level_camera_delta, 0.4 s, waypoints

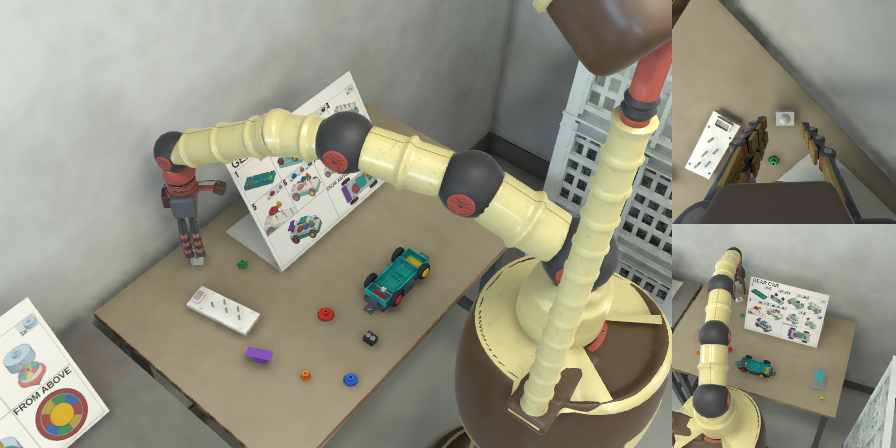R -343 1370 1156, 0 100 -1, -10 1 99, 54. Base. Camera 1446, -1 75 66, 100 1 0

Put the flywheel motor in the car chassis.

R497545503500503500500 B500500500
